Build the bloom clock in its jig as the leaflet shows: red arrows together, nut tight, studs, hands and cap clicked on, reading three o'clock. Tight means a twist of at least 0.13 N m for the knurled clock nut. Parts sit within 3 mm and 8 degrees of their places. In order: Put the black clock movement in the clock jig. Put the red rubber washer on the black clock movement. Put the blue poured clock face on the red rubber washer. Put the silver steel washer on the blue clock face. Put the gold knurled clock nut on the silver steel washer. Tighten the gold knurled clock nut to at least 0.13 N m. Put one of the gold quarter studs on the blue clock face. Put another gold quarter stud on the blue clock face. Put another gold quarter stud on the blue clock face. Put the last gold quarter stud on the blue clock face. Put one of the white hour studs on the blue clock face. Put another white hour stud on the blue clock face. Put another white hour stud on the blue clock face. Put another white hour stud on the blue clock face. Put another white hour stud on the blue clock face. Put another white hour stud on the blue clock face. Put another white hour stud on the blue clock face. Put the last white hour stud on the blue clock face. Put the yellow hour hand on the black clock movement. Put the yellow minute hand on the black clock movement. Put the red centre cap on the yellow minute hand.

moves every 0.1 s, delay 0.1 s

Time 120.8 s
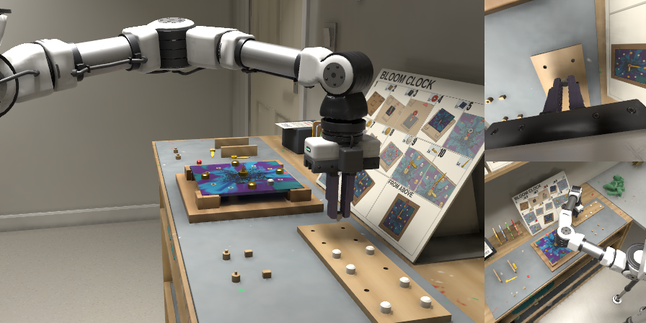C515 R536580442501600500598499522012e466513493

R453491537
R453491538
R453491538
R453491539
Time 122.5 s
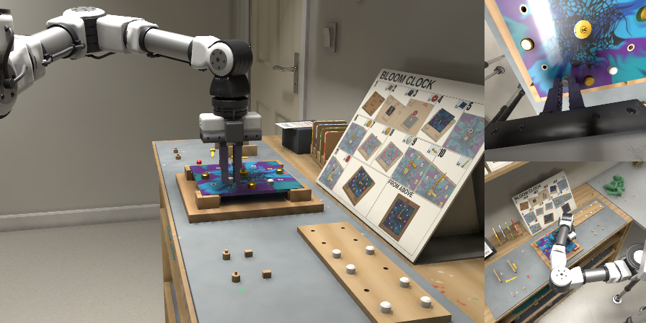C515 R493578478500600500598500522012e416507522

R500506500
R500506500
R500506500
R500506500
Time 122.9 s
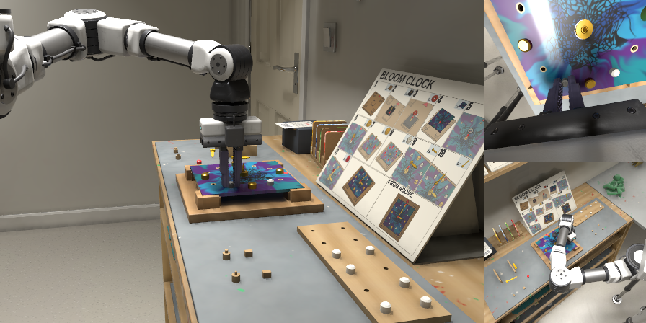C515 R493580477500600500598500522012e416508522

R500500500
hold
hold
hold
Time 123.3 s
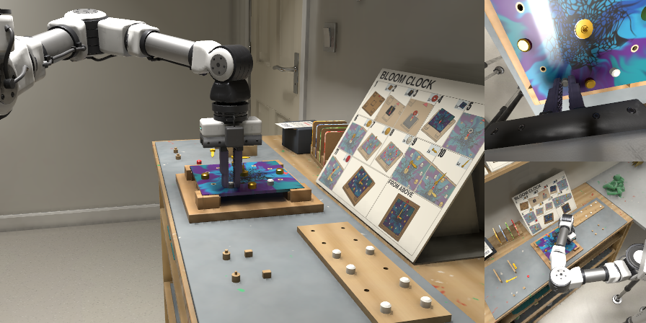C515 R493580477500600500598500522012e416508522

hold
hold
R500500500500500500515
R500500500500500500512
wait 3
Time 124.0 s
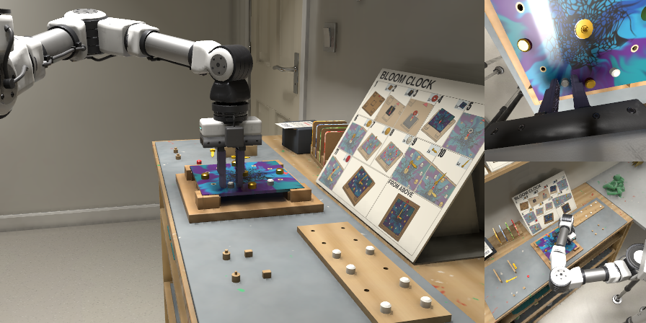C515 R493580477500600500598500522026e416508522

R500497500
R500491500500500500508
R504487494
R511486485
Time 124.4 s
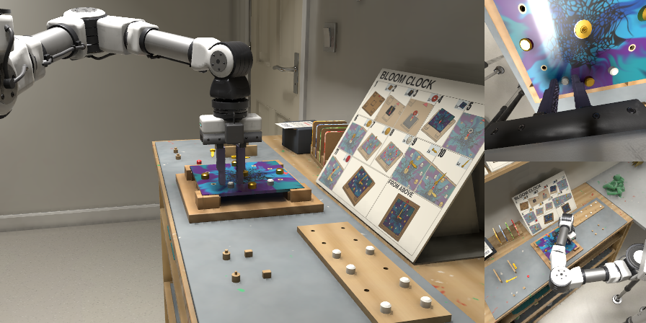C515 R493577477500600500598500522024e416507522

R520492473
R528501461
R533507453
R535509451
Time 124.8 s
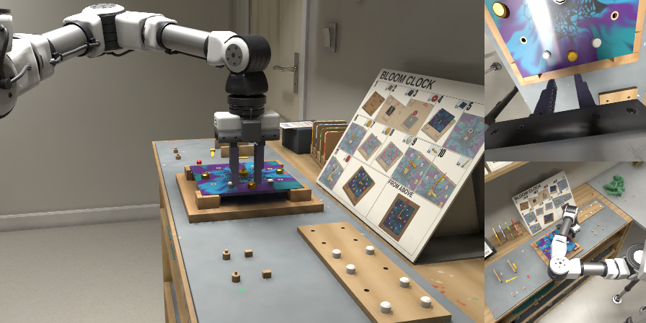C515 R502575465500600500598500522032e427506518

R536508450
R536508450
R536508450
R536508450
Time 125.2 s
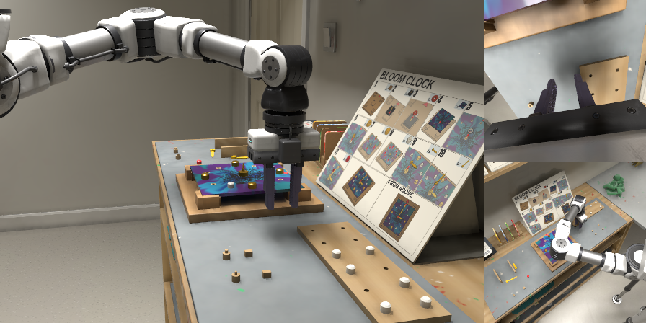C515 R517579444499600500598500522032e450508507

R534508452
R531508457
R525506466
R517504477
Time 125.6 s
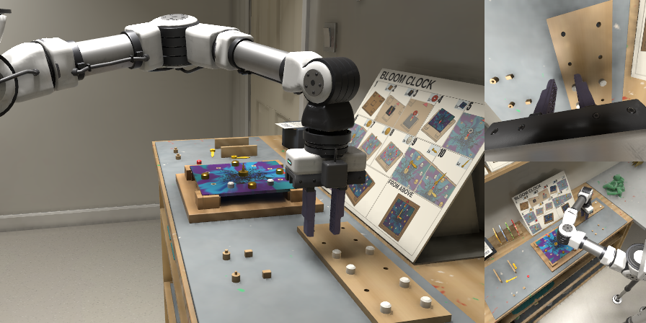C515 R531582425499600500598501522032e468511491

R510502488
hold
R501500499
hold
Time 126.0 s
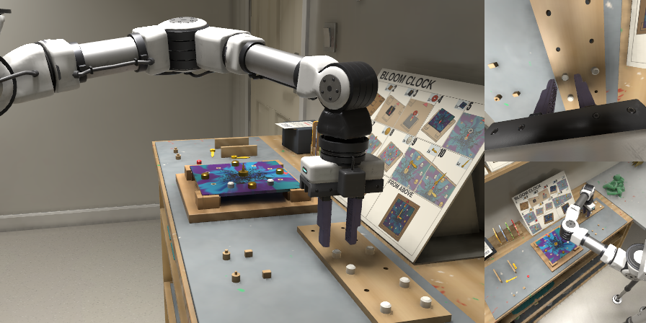C515 R534583420500600500598500522032e472513484

R500500500500500500493
R500503500
R500508500
R500511500
R500511500
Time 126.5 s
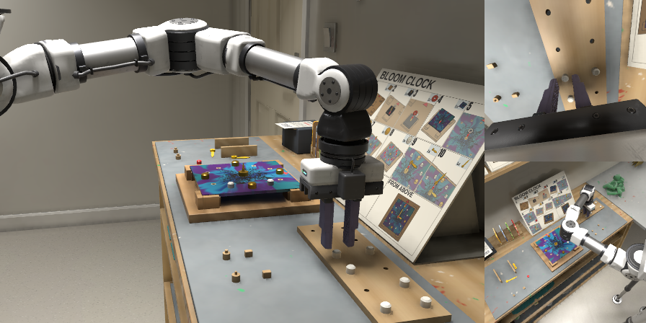C515 R534585420500600500598500522025e473513484

R500508500
R500504500500500500476
hold
hold
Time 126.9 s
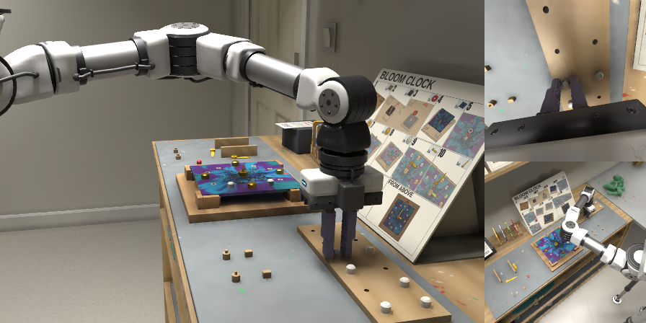C515 R534588420500600500598500522013e473515484

hold
hold
R500497500
R500491500
R498485507
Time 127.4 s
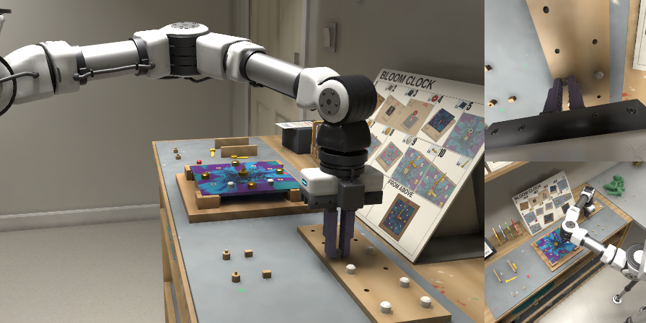C515 R534587420500600500598500522012e473515484

R496481518
R492483533
R489488548
R487491558
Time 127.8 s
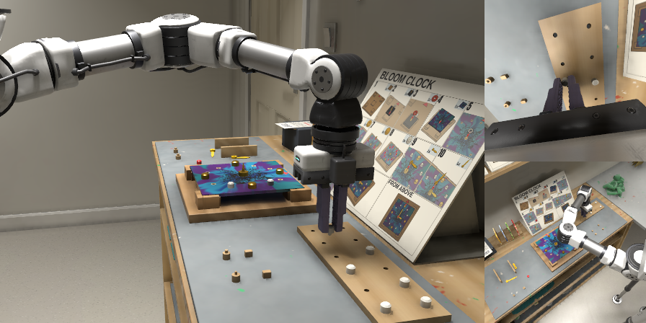C515 R532580429500600500598500522012e469511489

R486491562
R485491562
R485492562
R486492562
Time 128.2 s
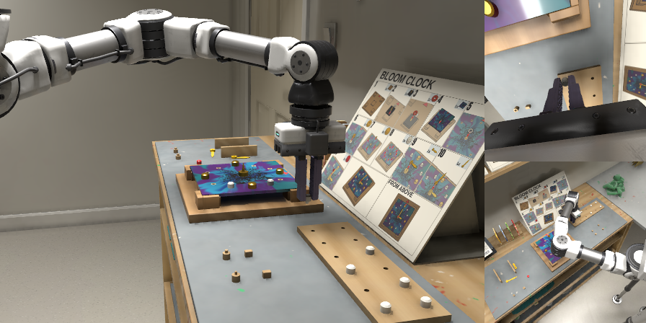C515 R526577455500600500598500522012e454509504

R486491562
R486494560
R487499556
R490505543
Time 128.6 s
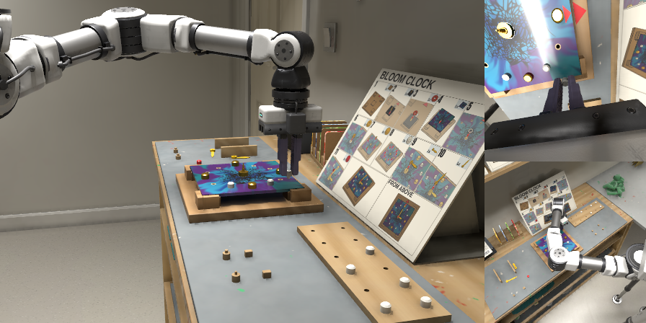C515 R520574480500600500598500522012e439507514

R494509526
R498509512
hold
R500501501
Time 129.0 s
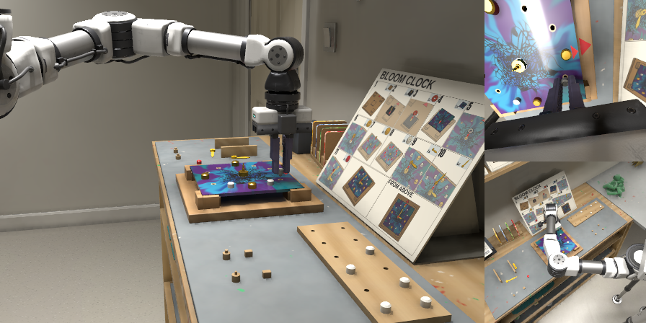C515 R518577490500600500598500522012e433509517

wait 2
R500501500
R500502500
R500504500
R500506500
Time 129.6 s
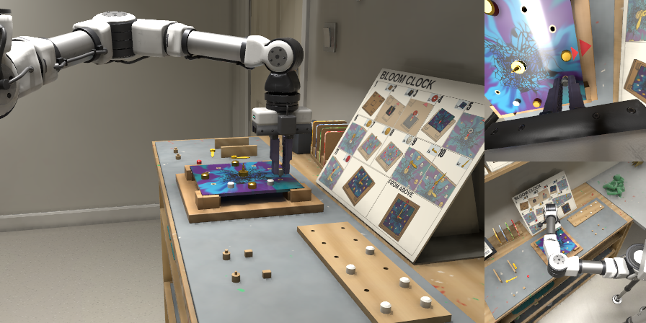C515 R518577491500600500598500522012e433510517

R500506500
R500506500
R500506500
R500505500
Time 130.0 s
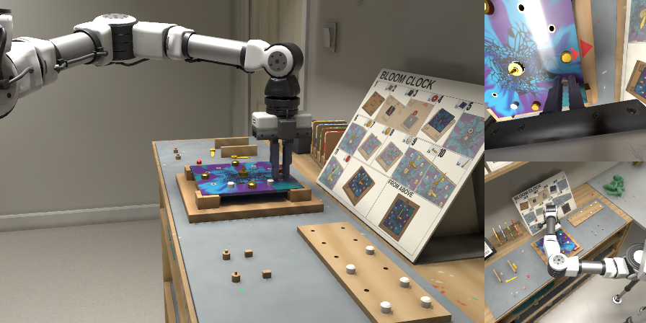C515 R518580490500600500598500522012e433511517

R500505500
R500501500
hold
hold
